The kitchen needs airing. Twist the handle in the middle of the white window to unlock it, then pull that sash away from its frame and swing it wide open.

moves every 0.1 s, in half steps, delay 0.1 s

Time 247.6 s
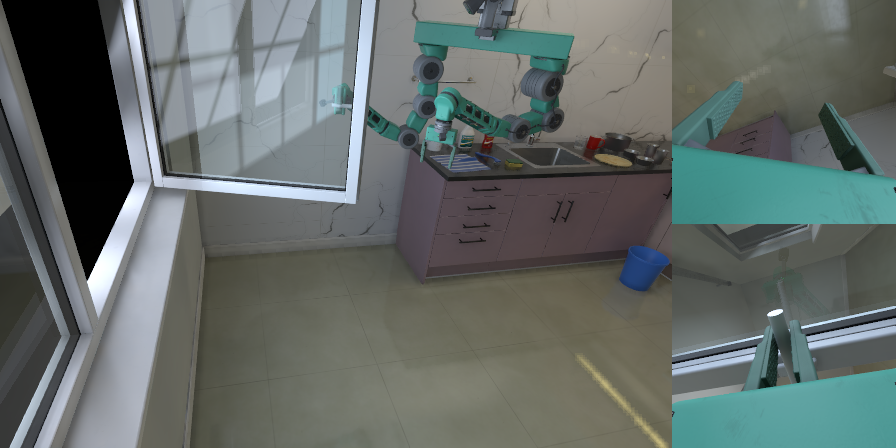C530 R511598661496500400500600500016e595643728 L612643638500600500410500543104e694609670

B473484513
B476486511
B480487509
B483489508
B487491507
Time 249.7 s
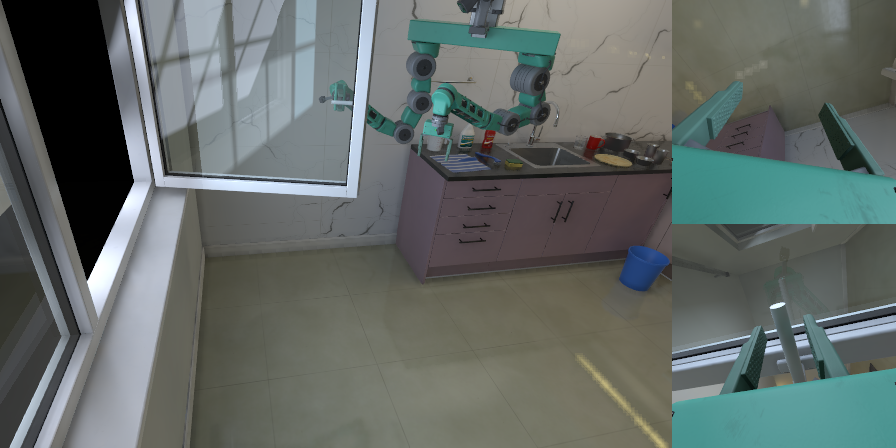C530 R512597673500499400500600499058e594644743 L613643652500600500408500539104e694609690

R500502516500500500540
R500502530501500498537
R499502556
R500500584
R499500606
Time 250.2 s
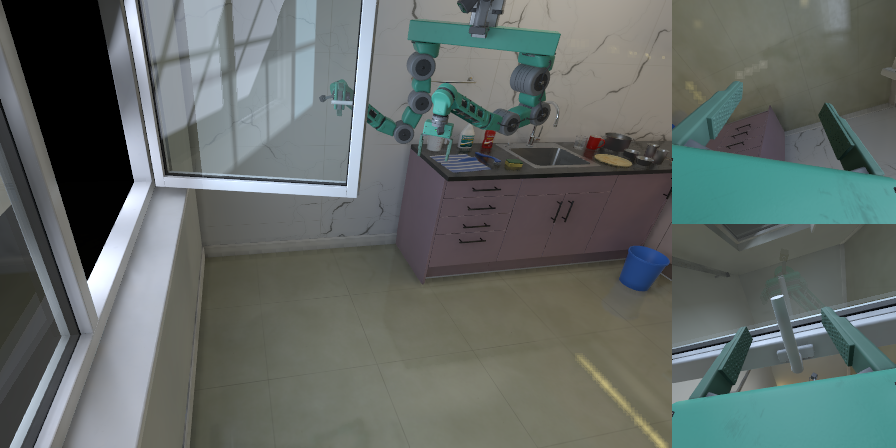C530 R512598686500500400500600500104e594644744 L613642652500600500408500539104e694609690

R499500611
R498500601
R500500584
R500500550
hold
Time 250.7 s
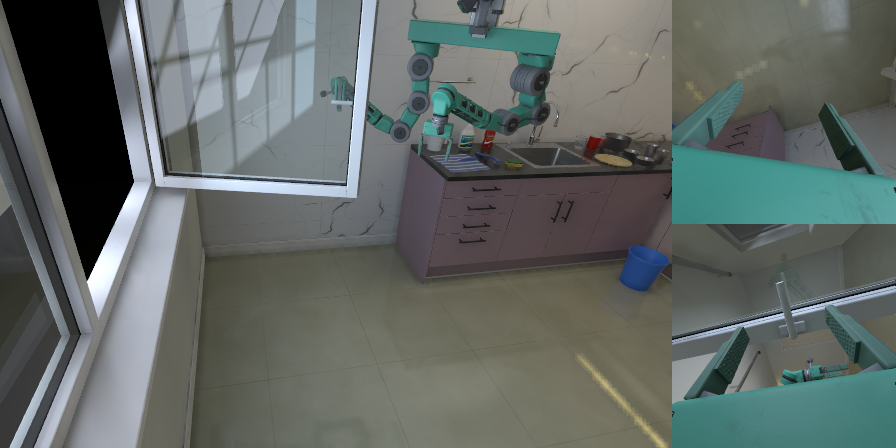C530 R512598706500500400500600500104e592643747 L613642652500600500408500539104e694609690

hold
hold
hold
hold
hold
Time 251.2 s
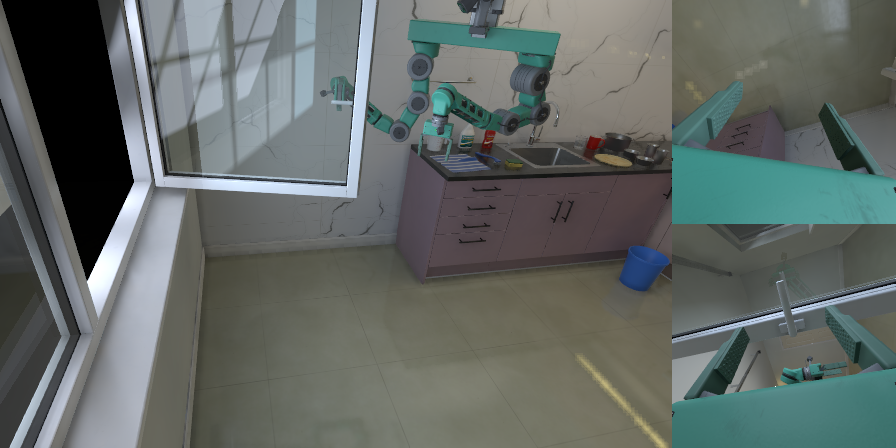C530 R512598706500500400500600500104e592643747 L613642652500600500408500539104e694609690

hold
hold
hold
hold
hold
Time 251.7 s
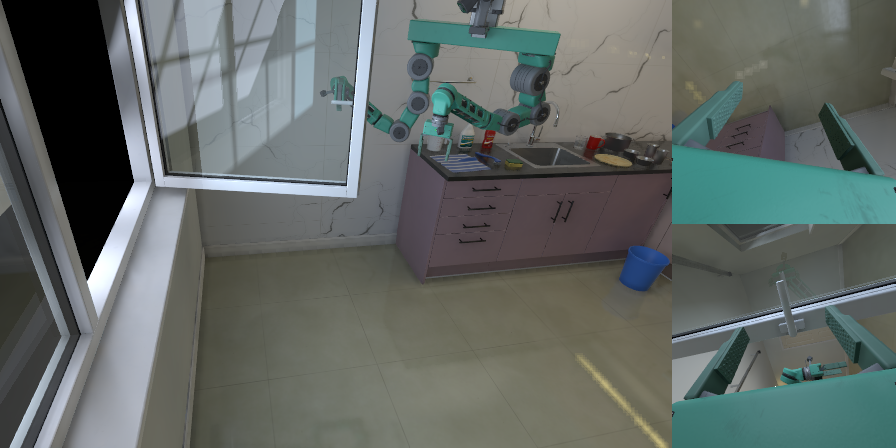C530 R512598706500500400500600500104e592643747 L613642652500600500408500539104e694609690

done
